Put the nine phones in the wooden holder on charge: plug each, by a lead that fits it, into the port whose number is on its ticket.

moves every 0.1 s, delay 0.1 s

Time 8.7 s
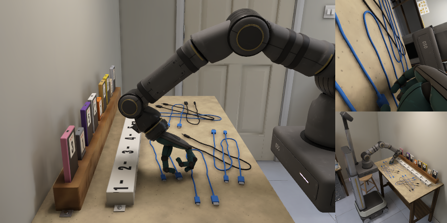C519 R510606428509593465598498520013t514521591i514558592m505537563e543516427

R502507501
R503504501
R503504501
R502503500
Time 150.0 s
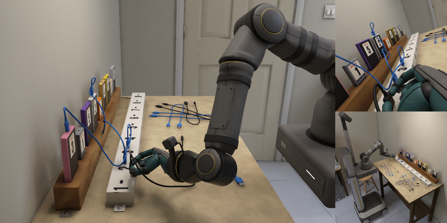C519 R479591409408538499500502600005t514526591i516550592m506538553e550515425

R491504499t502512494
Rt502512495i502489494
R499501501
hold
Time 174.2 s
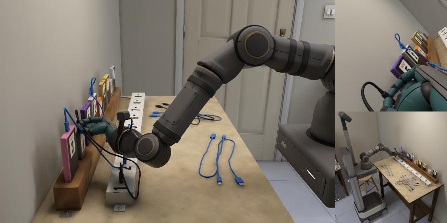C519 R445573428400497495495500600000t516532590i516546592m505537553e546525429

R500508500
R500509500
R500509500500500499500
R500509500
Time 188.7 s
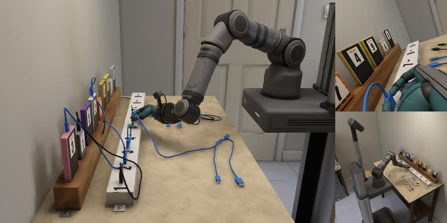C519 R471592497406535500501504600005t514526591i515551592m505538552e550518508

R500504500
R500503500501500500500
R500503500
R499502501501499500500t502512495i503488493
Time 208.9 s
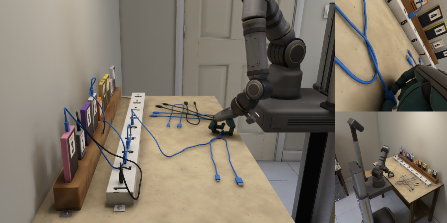C519 R548609500506597525406498533003t514528588i515551589m505537559e569491514

Rt500494502i499505503m500500502
Rt500492503i499506503m500501503
Rt501491503i499507503
Rt501493502i499506502m500500502
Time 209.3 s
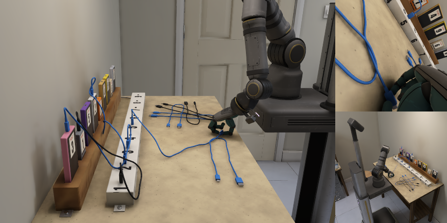C519 R547608500506597525406498533007t514525589i515553590m505537560e569491514

Ri499505502m500499502
Rt500496502
hold
Ri499503502
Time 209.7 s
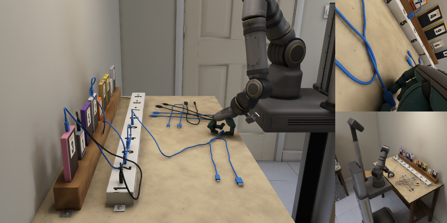C519 R547608500506597525406498533011t514522590i514556591m505536562e569491514

hold
hold
Rt500498501
hold
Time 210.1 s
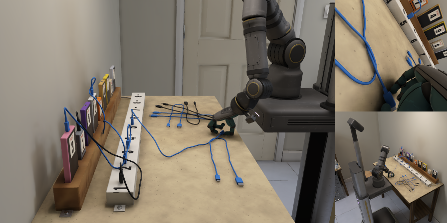C519 R547608500506597525406498533012t514522590i514556591m505536562e569491514

Rt500499501
Ri499502502
Rt501499501
hold
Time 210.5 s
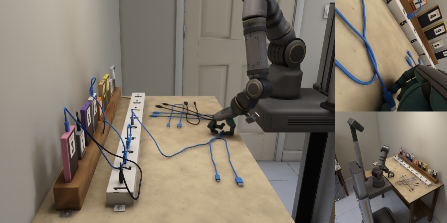C519 R547608500506597525406497533011t514522590i514556592m505536562e569491514

Rt501500500
Ri500501502
hold
hold
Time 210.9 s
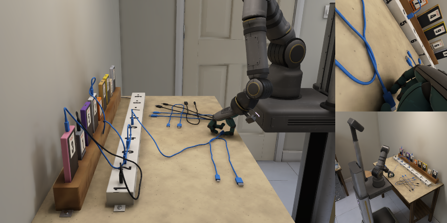C519 R547608500506597525406497533011t515522590i514556592m505536562e569491514

Rt500501500
hold
hold
Ri499501502
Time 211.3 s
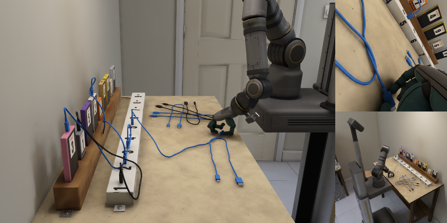C519 R547608500506597525406497533010t515523590i515556592m505536562e569491514

Rt499501499
hold
R500503501t499500500
Rt500500501
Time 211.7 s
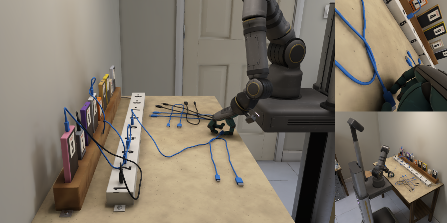C519 R547608500506597525406497533009t514524589i514556592m505536562e569491514

hold
R500501501t500502501i500497501
R500497501t500501500i500498500
R501493500500501500500t501503499i501496499m500500498
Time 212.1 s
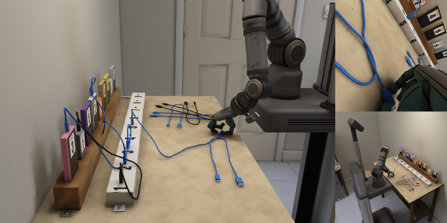C519 R547608500506597525406497533008t514524591i514555592m505536562e569491514

R502491499502503503500t501504499i501496498m500500497
R502491498504506506500t501504499
R503494496505509509500t500500501i500499501m500500502
R504496495506511511500t500498500i500500501
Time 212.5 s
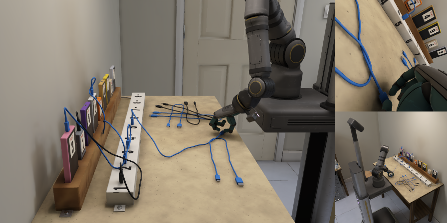C519 R548606500503596527407493537003t515528590i515551590m505536559e570490513

R504498494507512512500t500501499i500497499m500500501
R504499495506512512500t500499500i500499500m500501501
R503503497504508509500t500502499i500498499m500500499
R501506499t500500501i500502501m500500501
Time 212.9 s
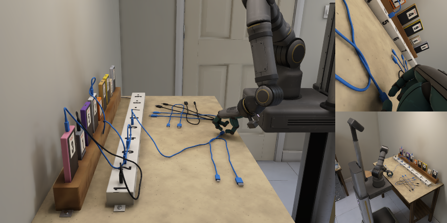C519 R549605498494594534415478548003t515527590i515549591m506536562e569495507

R498507501
R495506503
R494505504
R493504505
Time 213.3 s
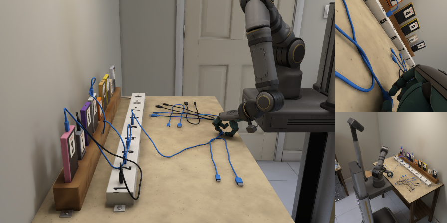C519 R548607498492593535417475549003t515527590i515550591m506536562e567498504

R493504505i499501501
R493504505
R493504505500500499500
R494504505i499502502
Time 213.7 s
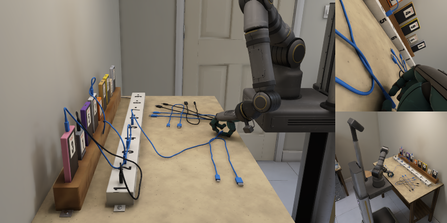C519 R546608499492593535417475549003t515528590i515551591m506536562e566498504

R495503505i500500501
Ri500499500
Rt501500502
Ri500500499
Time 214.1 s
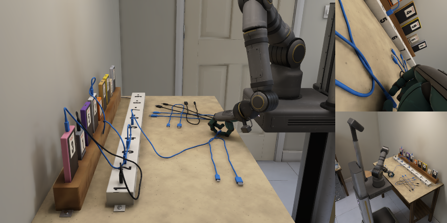C519 R545608500493594535417475549003t514528589i515551592m506536562e566498505

hold
hold
Rt501499502
Ri500499500
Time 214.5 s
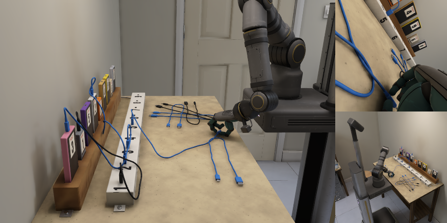C519 R545608500493594535417475549003t514528590i515552592m506536562e566498505

R498503502500500499500t502494503i500504500
R498503503498500495500t502493503
R498504503495500492500t502492503
R498505503494499490500t502492503
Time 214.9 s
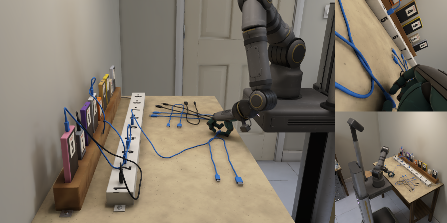C519 R545608500495594533416478549006t514527589i515555592m506536562e566498506

R499505503494499489500
R499505502494499488500t502492504
R499505502494499490500t501493504
Rt501493504
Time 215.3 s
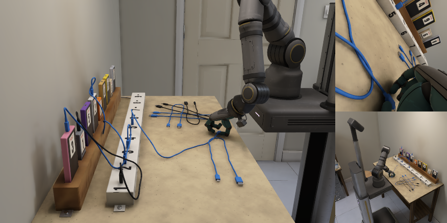C519 R544608500507596527414492550009t515525589i515556592m506536562e566494511

Rt501495503
Rt500498501i500499500
Rt500501500i500496499m500500498
Rt500502500m500500497
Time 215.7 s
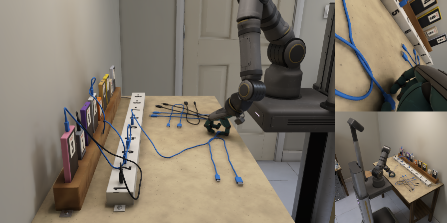C519 R544608500510597524413497550009t515524589i515555591m506536562e566493514

hold
Ri500499500m500500497
Rt500500501i500501501m500500497
R500502501501497500500
R500501501502492502500i499502501
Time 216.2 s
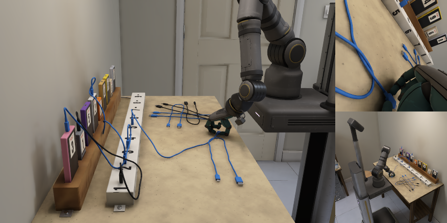C519 R545609500510597524413497549006t514526589i515552590m506536557e566493513

R500501500502492502500t500499501m500500501
R500501501501494502500m500500502
Rt500498502i500502501
Rm500500502
